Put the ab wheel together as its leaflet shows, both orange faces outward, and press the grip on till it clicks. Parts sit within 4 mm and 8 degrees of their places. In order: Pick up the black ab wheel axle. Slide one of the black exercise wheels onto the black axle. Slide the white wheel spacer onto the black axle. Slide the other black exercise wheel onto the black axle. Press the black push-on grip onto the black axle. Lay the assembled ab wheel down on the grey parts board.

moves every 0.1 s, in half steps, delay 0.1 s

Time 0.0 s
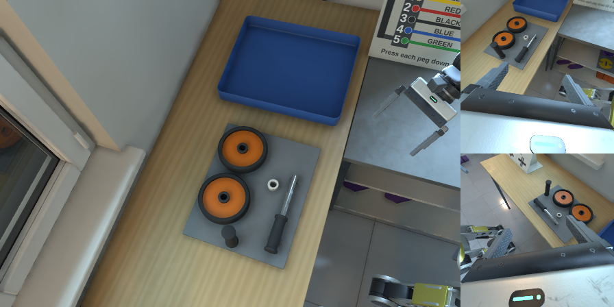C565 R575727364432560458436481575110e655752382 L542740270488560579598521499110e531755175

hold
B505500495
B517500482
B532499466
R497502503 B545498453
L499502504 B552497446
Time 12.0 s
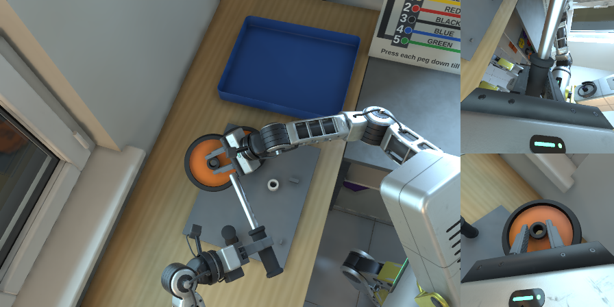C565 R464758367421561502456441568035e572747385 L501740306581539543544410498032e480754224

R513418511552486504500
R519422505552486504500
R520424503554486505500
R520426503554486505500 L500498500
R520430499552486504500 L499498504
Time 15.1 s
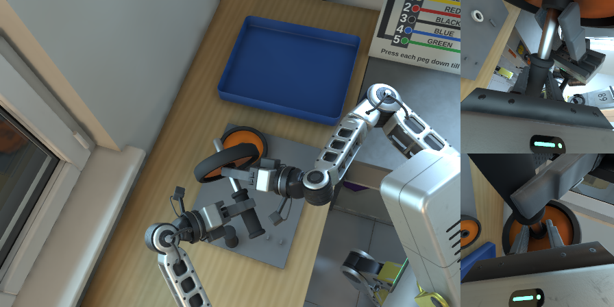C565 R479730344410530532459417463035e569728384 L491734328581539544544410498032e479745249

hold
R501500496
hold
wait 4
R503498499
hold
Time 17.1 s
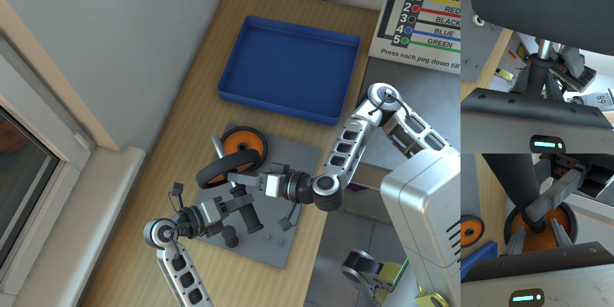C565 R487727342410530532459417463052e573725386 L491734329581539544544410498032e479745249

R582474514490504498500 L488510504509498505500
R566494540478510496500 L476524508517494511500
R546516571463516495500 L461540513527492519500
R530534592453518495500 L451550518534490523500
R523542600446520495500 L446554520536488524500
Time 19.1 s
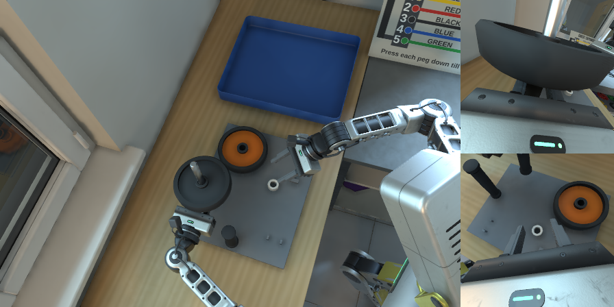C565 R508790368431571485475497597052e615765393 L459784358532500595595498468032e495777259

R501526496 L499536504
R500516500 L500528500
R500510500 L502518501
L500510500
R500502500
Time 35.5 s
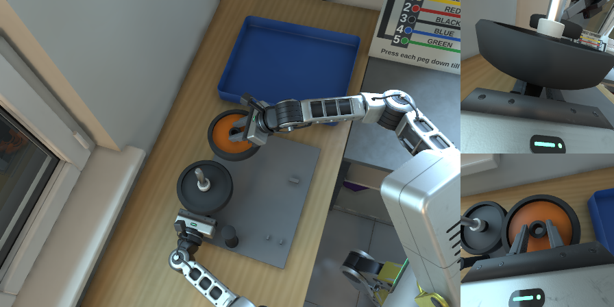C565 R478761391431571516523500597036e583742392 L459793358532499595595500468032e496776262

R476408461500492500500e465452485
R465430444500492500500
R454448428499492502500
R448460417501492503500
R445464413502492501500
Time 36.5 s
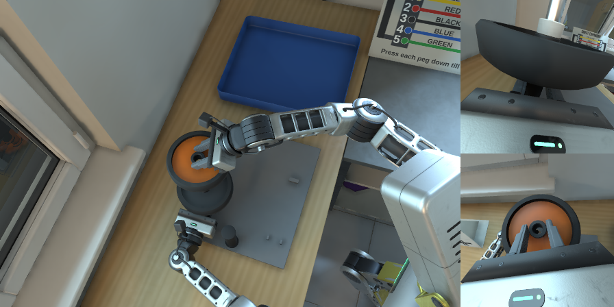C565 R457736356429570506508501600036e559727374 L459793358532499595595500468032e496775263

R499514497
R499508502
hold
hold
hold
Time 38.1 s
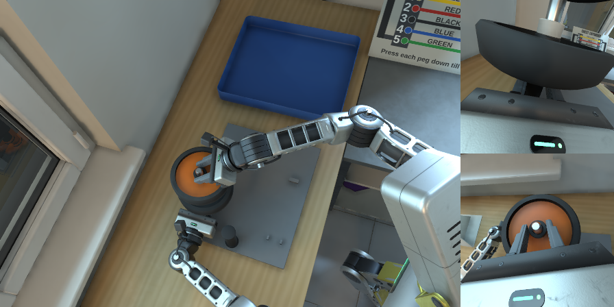C565 R457757355429570505507500600036e561739376 L459793358532499595595500468032e496775263

R500548500
R502532501
R502516501
hold
hold
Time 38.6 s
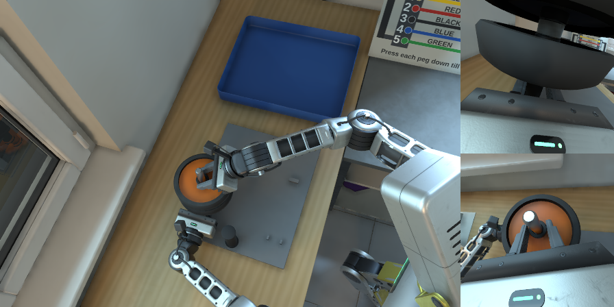C565 R457765355429570505507500600036e562743377 L459793358532499595595500468032e496775263

R499504502500500500526 L500504500
hold
hold
R500500500
hold
R507494498
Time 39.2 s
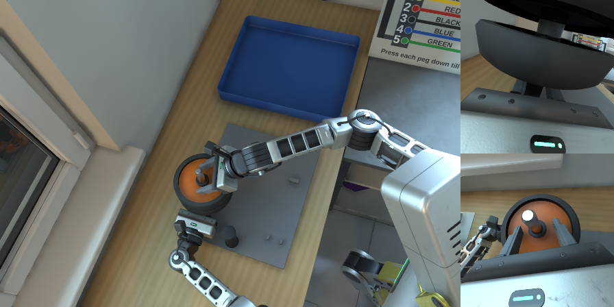C565 R457765355429570505507500600062e562743377 L459793358532499595595500468032e496775263

R518484498
R532468499
R543458493
R548464479501504498500
R546478464501508498500
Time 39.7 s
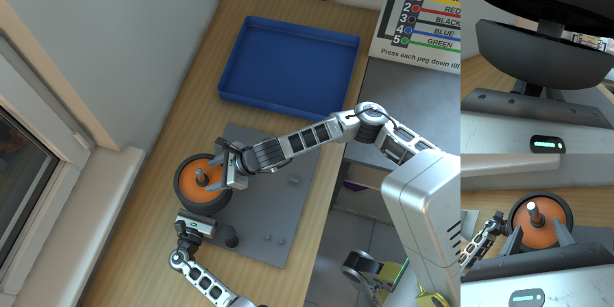C565 R466757353429570506508500600062e566740381 L459793358532499595595500468032e496775263

R539500442500510496500
R535520428500514496500
R529538421500514496500
R524550424500514496500
R521558427499514497500
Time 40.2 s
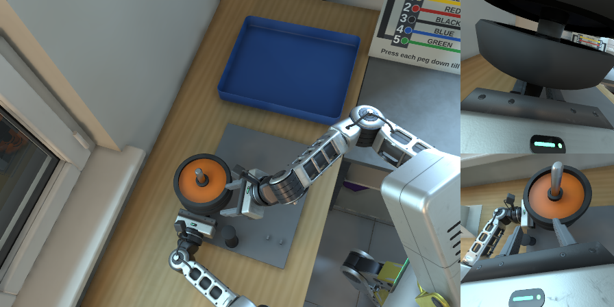C565 R476763334433573514520500598062e562742376 L459793358532499595595500468032e496775263

R519562432499514497500
R515562448499510497500
R509554463499506497500
R505540481
R503524493
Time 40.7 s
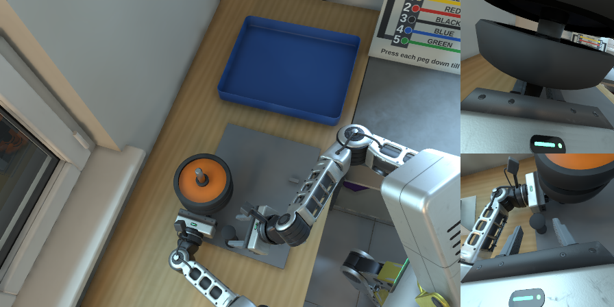C565 R480778322435574519528500596062e557750369 L459793358532499595595500468032e496775263

R500512500
hold
hold
hold
R497516501500502500500
R492534504
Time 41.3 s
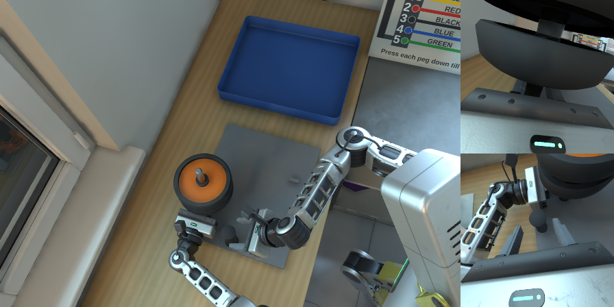C565 R480780322435574519528500596062e557751369 L459793358532499595595500468032e496775263

R490556505
R486570508
R482574508
R480566508
R478554507 L501506498
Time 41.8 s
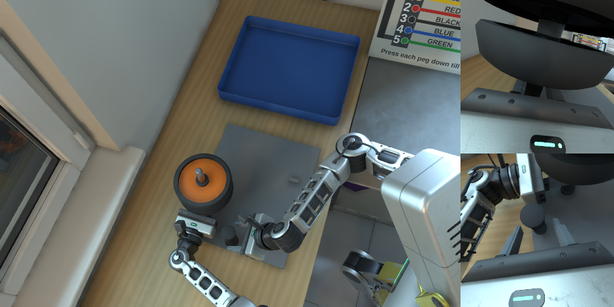C565 R476797323435574520529500596062e559759366 L459793358532499595595500468032e496775263

R478544507
R483532505
R490520503
R495510502
hold
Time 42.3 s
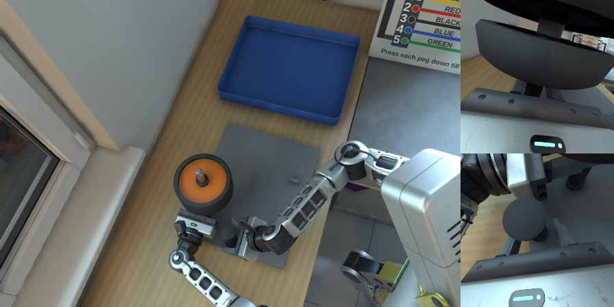C565 R471806325435574519529500596062e559762364 L459793358532499595595500468032e496775263

hold
R500500500500500500460
R500502500500500500460
R500502500500500500460
R499502502500500500490
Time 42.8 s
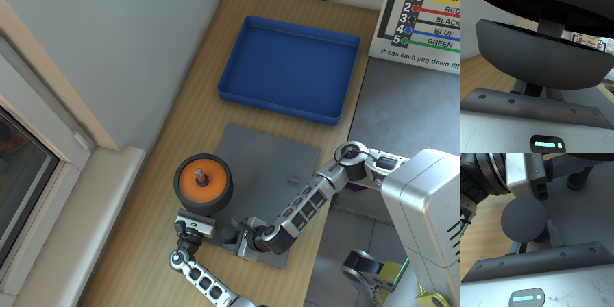C565 R471806324435574520529500596030e559762364 L459793358532499595595500468032e496775263

R498502499500500500490
R499500502500500500490
R500500500500500500490
R500500500500500500490
hold
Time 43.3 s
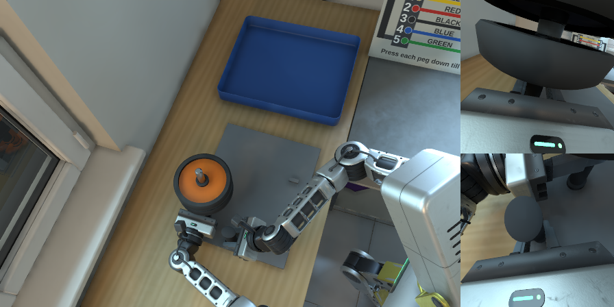C565 R471806324435574519529500596026e559762364 L459793358532499595595500468032e496775263

hold
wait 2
R500490500
R499474502
R497450501500498500500e491468512
R497426503500494500500
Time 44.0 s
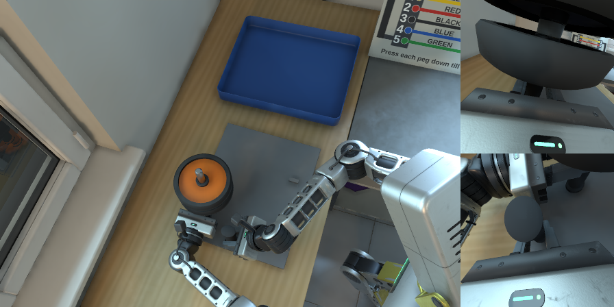C565 R471800325435574519528500596026e558759365 L459793358532499595595500468032e496776262

R498408506501492498500
R495396507500488500500
R495392509500486500500
R493392512500486500500
R489394517500484500500
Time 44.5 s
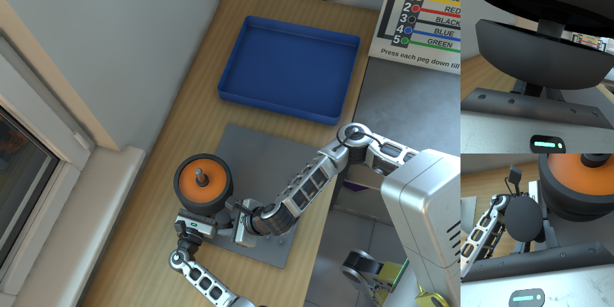C565 R470772327433574512517500599026e557745371 L459793358532499595595500468032e496776262

R486402527500484500500
R477412545500486500500
R467422560499486502500
R461430571499484502500
R460434575501484503500
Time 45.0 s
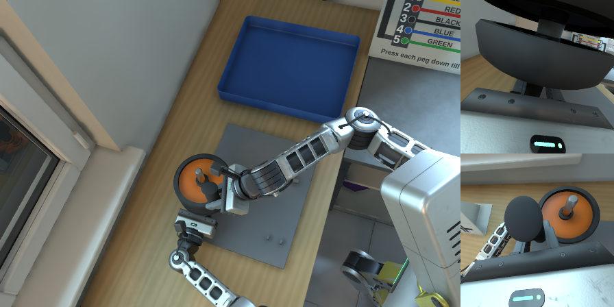C565 R463749340432574501502500600026e558733374 L459793358532499595595500468032e496776262

R462440573502486501500
R466450564500486500500
R475476544499490502500
R486502527501496503500
R493514512502498501500
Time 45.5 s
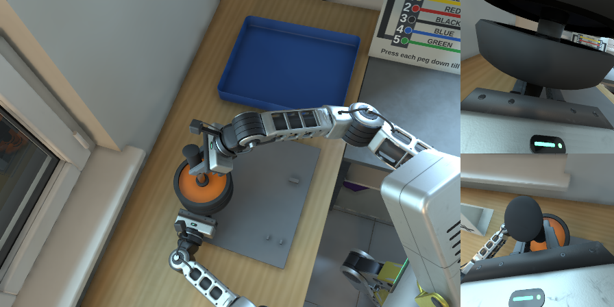C565 R455739354432573494492500600026e557727372 L459793358532499595595500468032e496776262

R498512506
R500508500
hold
hold
hold
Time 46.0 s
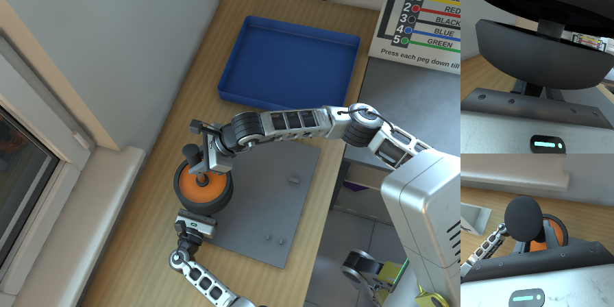C565 R455741355432573494491500600026e557728372 L459793358532499595595500468032e496776262

R500504500
R500508500
R500512500
R499518497
R499528497
R500536500500502500490
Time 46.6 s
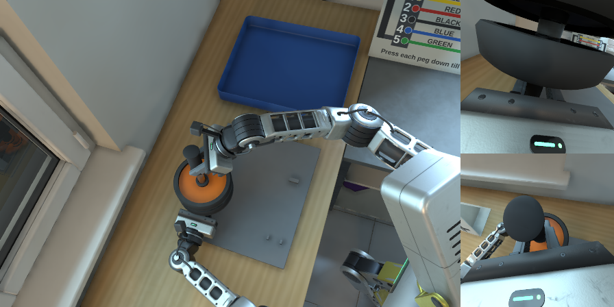C565 R455744354432573494491500600028e558731373 L459793358532499595595500468032e496776262

R499548502500502500490
R501572503499500497490 L502506501498500499500
R499582504498500495490
R498544499
R500528500
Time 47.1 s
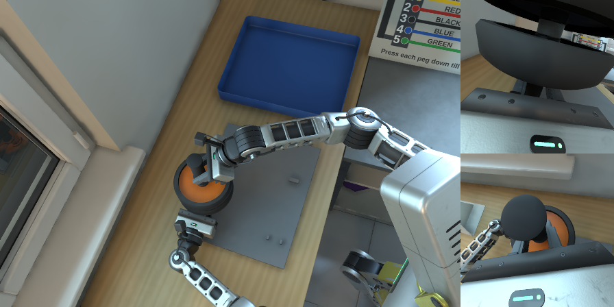C565 R455758354432573494492501600031e560738375 L459793358532499595595500468032e496776262

R502522501
R502526501501500498500
R499532502
R499534502
R499534502
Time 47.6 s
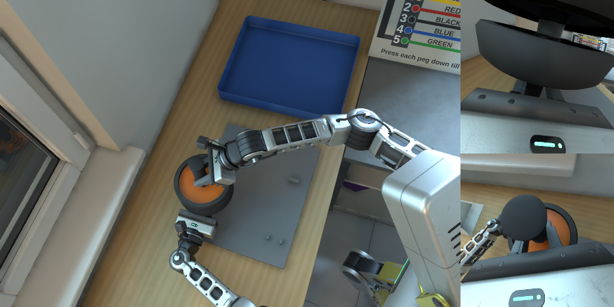C565 R455759354431572494492500600032e560739375 L459793358532499595595501468032e496776262

R499530502
R499524504
R499512504
R499500502 L500506500
R500492500
R500488500
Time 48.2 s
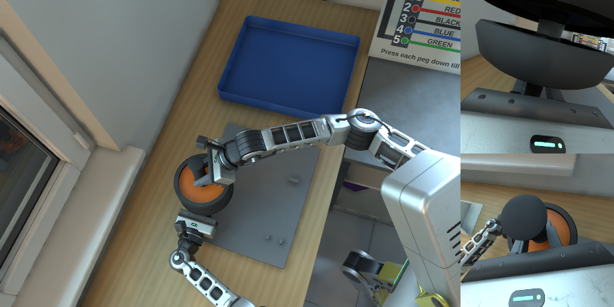C565 R455759355431573494492500600032e560739375 L459793358532499595595500468032e496776262

hold
R503486499
hold
hold
R503494499
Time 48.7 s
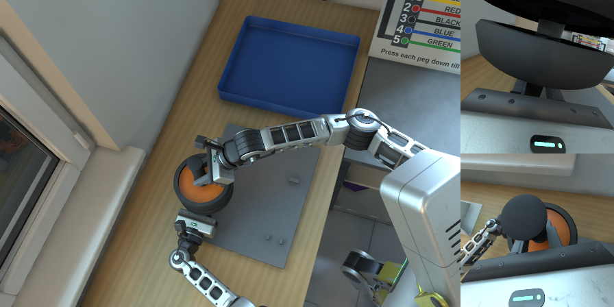C565 R455759355432573495492500600032e560738375 L459792358532498595595499468032e496776262

R503502499498500499534
hold
hold
hold
R504506501
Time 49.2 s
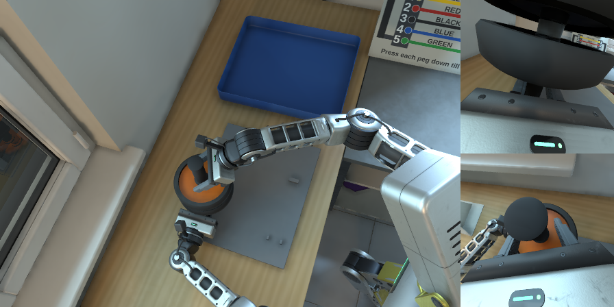C565 R455759354432573494492500600066e560738375 L459793358532499595595500468032e496776262

R514500503
R528492504
R553480511 L501502498
R573472521 L501494498
R571476539 L500480496496500500500
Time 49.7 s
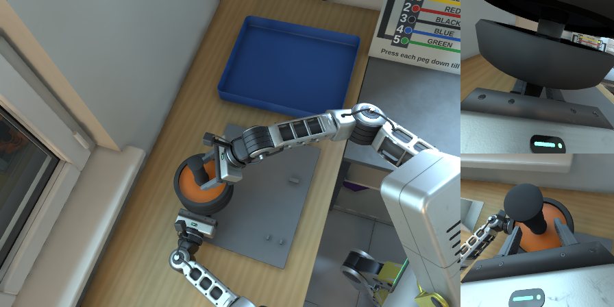C565 R466755357432573494492500600066e568738383 L459793358532499595595500468032e496777262

R559484554 L499464491490502503500
R543492557 L498462482479504509500
R528496546 L502476473468506516500
R517498534 L502488465459508519500
R513498528 L502498460453510519500
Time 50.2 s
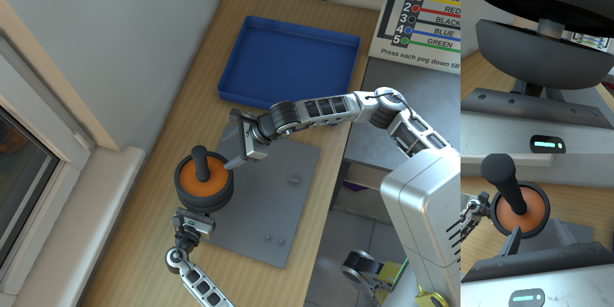C565 R476752369432573494492501600066e579739390 L459788354534523591594501465032e490773250

R511500521 L501506464450508520500
R507500515 L502514473452506521500
R505500508 L501520485454504521500
R502500505 L501524496454502521500
L503524503452500521500
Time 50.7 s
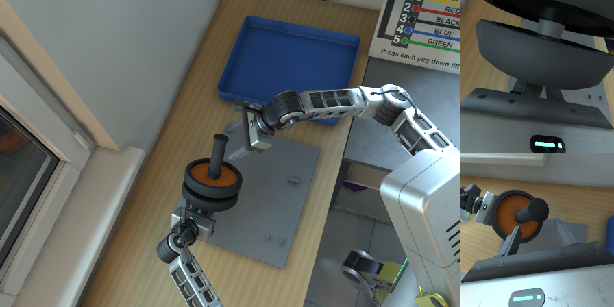C565 R478752374432573494492501600066e581739392 L460793347529570565591500460032e483760252

L503520503452500521500
L500506500453500523500
L499494497453500523500
L497486497454500521500
L497484497457500518500
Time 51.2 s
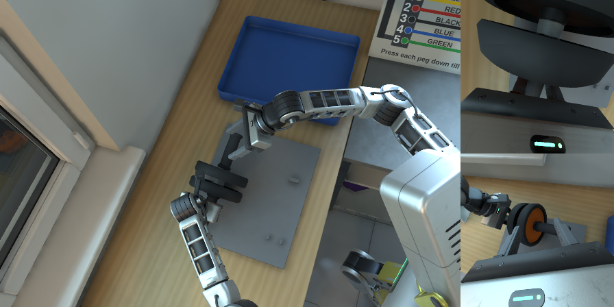C565 R478752374432573494492501600066e581739392 L460796346510597523592500460032e487746272

L499486497469502514500
L500492496481502510500
R501500498 L499496497
L499498497
hold
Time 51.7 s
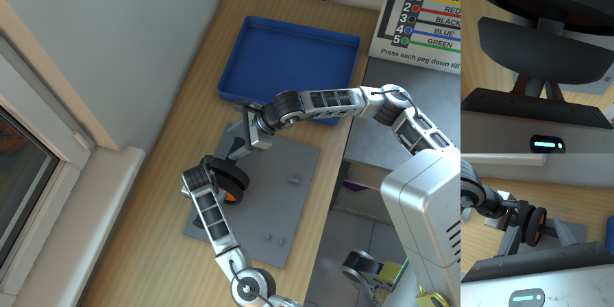C565 R478752374432573494492501600066e581739392 L460794346501600502591500459032e493741281

hold
L499504497496498500534
hold
L500502500497500501500
L502500501
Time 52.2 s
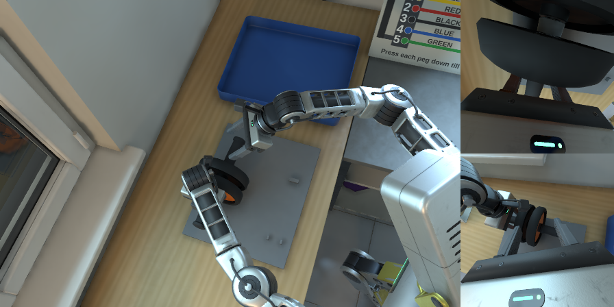C565 R478752374432573494492501600066e581739392 L459794346501600501592500460066e494740282

L500498500
L498488495
L497472490
L492448482
L486426474
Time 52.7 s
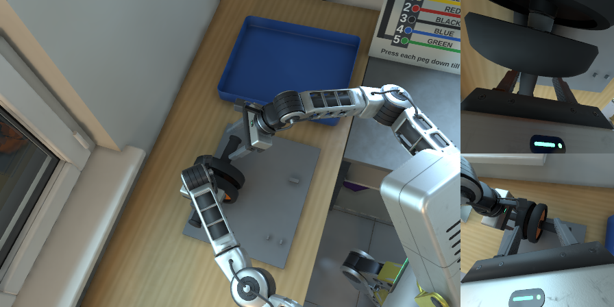C565 R478752374432573494492501600066e581739392 L459790344500600500592500460066e491738279

L486418469
L488420470
L491440478e492480486
L494462487
L498484495
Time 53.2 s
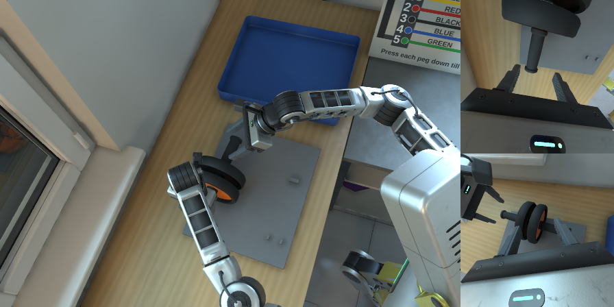C565 R478752374432573494492501600066e581739392 L456770337500600501592500460066e487731274

hold
hold
L500502500
hold
hold
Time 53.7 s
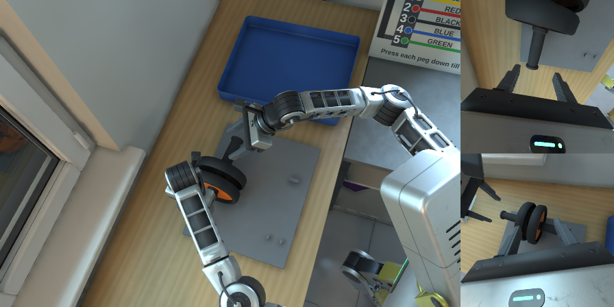C565 R478752374432573494492501600066e581739392 L455769337500600500592500460066e487730274

hold
hold
hold
hold
hold
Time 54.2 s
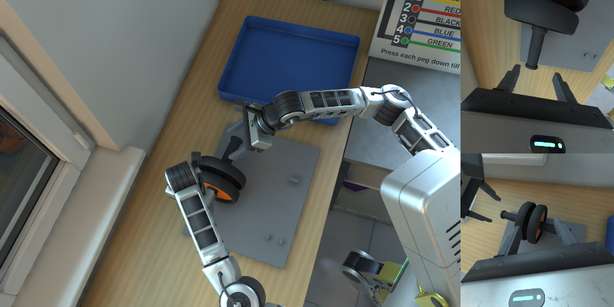C565 R478752374432573494492501600066e581739392 L455769337500600500592500460066e487730274

hold
hold
hold
hold
hold
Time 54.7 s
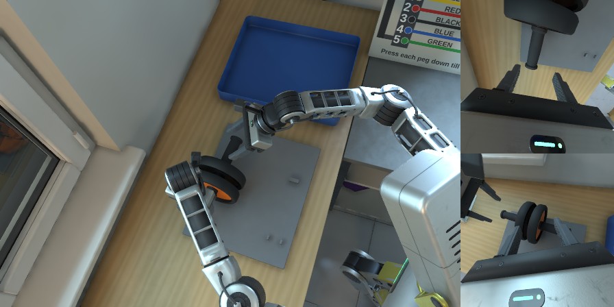C565 R478752374432573494492501600066e581739392 L455769337500600500592500460066e487730274

hold
hold
hold
hold
hold
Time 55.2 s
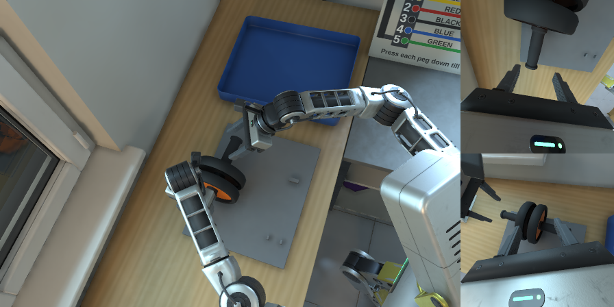C565 R478752374432573494492501600066e581739392 L455769337500600500592500460066e487730274

done
